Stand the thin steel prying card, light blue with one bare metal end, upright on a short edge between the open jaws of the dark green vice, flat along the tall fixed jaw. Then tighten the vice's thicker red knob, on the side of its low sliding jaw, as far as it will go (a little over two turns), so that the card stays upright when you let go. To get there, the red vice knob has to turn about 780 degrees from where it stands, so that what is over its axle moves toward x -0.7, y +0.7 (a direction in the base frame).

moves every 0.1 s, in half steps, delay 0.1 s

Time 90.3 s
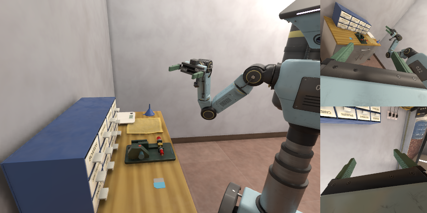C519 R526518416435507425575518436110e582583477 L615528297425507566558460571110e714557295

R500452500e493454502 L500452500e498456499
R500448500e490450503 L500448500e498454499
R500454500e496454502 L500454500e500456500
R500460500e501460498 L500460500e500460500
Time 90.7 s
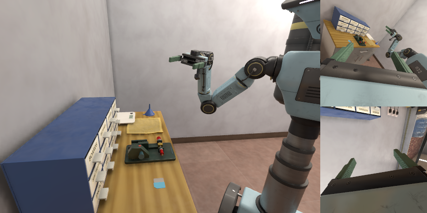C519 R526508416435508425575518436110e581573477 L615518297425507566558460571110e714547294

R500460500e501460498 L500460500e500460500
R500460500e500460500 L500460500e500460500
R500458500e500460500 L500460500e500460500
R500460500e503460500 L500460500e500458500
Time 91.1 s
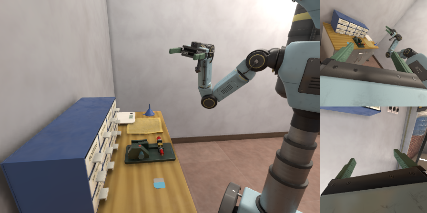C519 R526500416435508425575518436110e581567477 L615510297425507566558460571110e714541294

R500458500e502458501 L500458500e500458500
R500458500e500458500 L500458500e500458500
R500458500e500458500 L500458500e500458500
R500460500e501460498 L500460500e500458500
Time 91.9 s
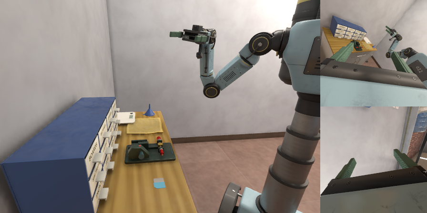C519 R526484416435508425575518436110e582550477 L615494297425507566558460571110e714523295

L500500500
hold
hold
R500498500500500500460
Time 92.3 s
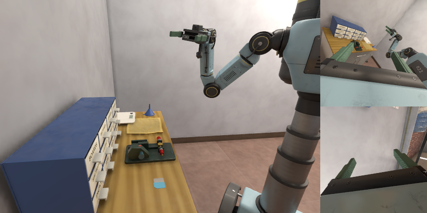C519 R526484416435508425575518436110e582549477 L615494297425507565558460571110e714523295

R497500498497498500460
R493504492496492502460
R485508483490482503460
R477512474485472503460
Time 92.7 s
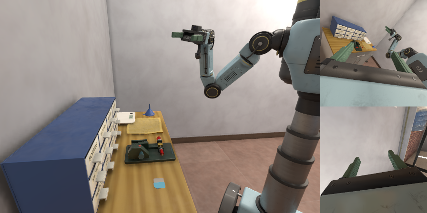C519 R525485414440504420579516441067e583551475 L615494297425507565558460571110e714523295

R468518467479464504463
R463522460475458503500
R461524456469458501500
R462526454465460495500
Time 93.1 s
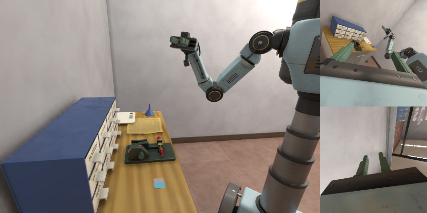C519 R518488407462490408592510461030e583553469 L615494297425507565558460571110e714523295

R462530452463460486500
R462532449459462478500
R463534447457466468500
R464536448456468462500
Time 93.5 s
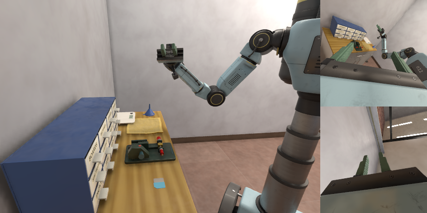C519 R510495397486465407599490489030e580555455 L615494297425507565558460571110e714523295

R464538448455470457500e502504412
R463538450456472449500e507502414
R466540450457474445500
R465540451459476442500
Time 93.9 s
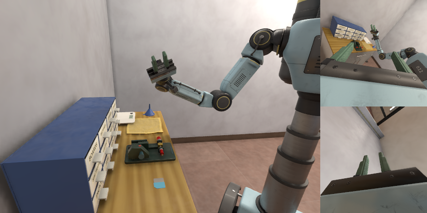C519 R501504384488437423586455523030e580556432 L615494297425507565558460571110e714523295

R465538454462478442500
R465538454463480440500
R465538454466480437500
R465538454467480435500
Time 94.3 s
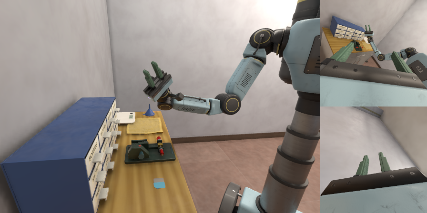C519 R494512374468428438553432551030e585556420 L615494297425507565558460571110e714523295

R465540457467480435500
R468542459468480434500
R471546459470480435500e528500468
R477548461472480436500e526502477
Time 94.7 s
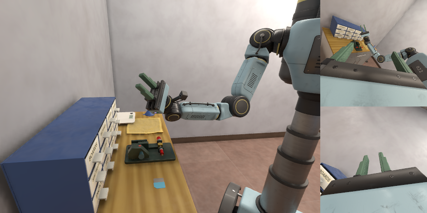C519 R487521365443437448510432572030e590556413 L615494297425507565558460571110e714523295

R483554463473480435500e523508493
R488560467477480436500e518514512
R495564468483484438500
R498564468492488443500
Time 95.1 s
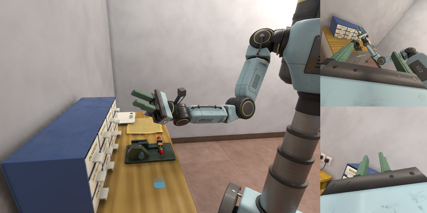C519 R484532358427456448474448581030e594558412 L615494297425507565558460571110e714523295

R502568468510494452500
R505568468525498459500
R509572469537502463500
R514574473545502467500
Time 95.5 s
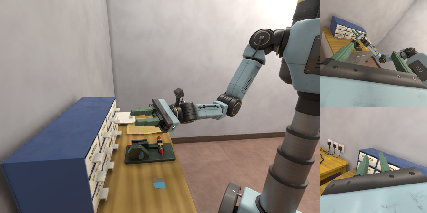C519 R485545351419489443454453575030e588560428 L615494297425507565558460571110e714523295

R518576474548502469500
R522572476549502470500
R522566479549502470500
R524560483549502470500
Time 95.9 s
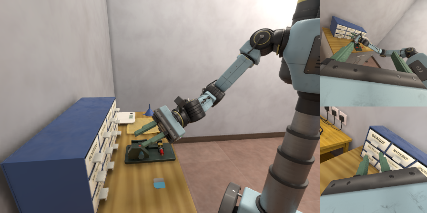C519 R489563345419531449442440555030e569549439 L615494297425507565558460571110e714523295

R528556484548500469500
R531554487548500469500
R533552491549500470500
R535548495549500470500
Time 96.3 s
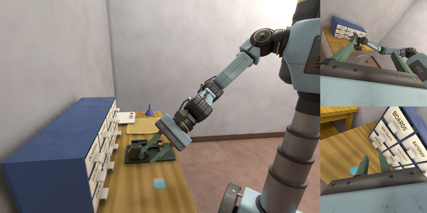C519 R495575343429563468429438533030e565543429 L615494297425507565558460571110e714523295

R538546497548500469500
R541542500547500471500
R537536502543500475500
R532530502536500480500
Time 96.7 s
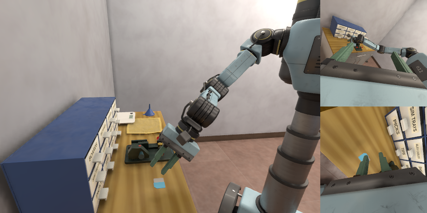C519 R502583343443582490418444514030e565539418 L615494297425507565558460571110e714523295

R520520501524500486500
R510510500512500492500
R504502501
hold
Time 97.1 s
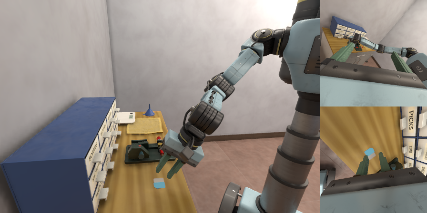C519 R506587343451587503413450506030e566536408 L615494297425507565558460571110e714523295

R500500500
hold
R500502500500500500470
R496504502
R492510504
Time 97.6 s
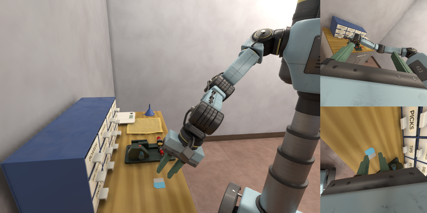C519 R506587343450587503413450506020e566536408 L615494297425507565558460571110e714523295

R483524509
R476538514
R476540514
R481536511499498502500
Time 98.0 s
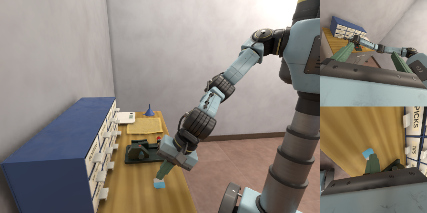C519 R502594346451587503413451506000e566535407 L615494297425507565558460571110e714523295

R489528507
R496520505
R499510502
R500506500
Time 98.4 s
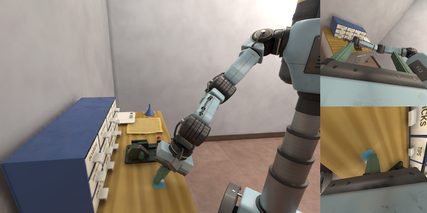C519 R500598347450586502414450506000e567536407 L615494297425507565558460571110e714523295

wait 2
R502508501501498498500
R504508501501494498500
R513508500500486500500
R523508500498476499500
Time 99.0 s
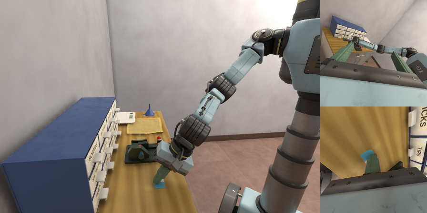C519 R500598347450586502414450504000e567536407 L615494297425507565558460571110e714523295

R532508502500470497500
R536508503501466498500
R537508502501462498500
R537508502501462498500
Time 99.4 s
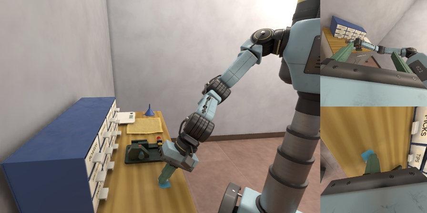C519 R505598347450586491415449487000e566541418 L615494297425507566558460571110e714523295

R540508501501462496500
R540508501502462497500
R537506502501464498500
R537506502501464498500
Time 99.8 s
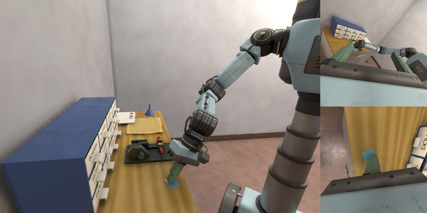C519 R513598347454586478422449464000e565543428 L615494297425507566558460571110e714523295

R534506502500466497500
R530506501500470497500
R521506499501480498500
R513506500502490497500
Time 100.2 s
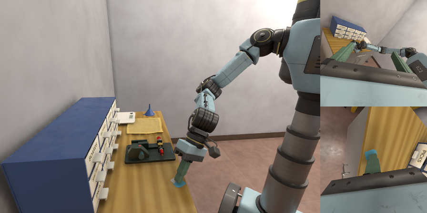C519 R519598347461586467434449445000e564543436 L615494297425507566558460571110e714523295

R508504499
R507500501500498500500
R509492502498502506500
R507486503494508513500
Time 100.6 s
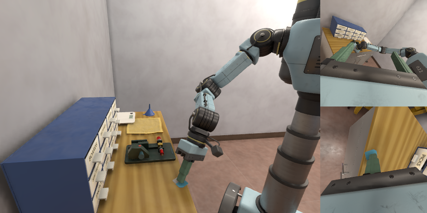C519 R521598347462586466436449443000e564544437 L615494297425507565558460571110e714523295

R511486506488516524500
R517490508485520534500
R519490508484522539500
R521490506483524540500
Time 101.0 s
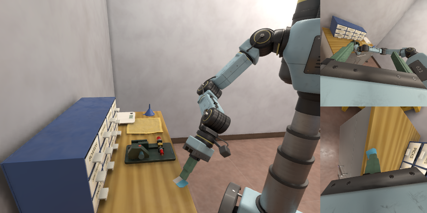C519 R523596348445576465440435454000e568547440 L615494297425507565558460571110e714523295

R521494506482524542500
R521500509482524542522
R524506509482524542500
R527508508483524540500
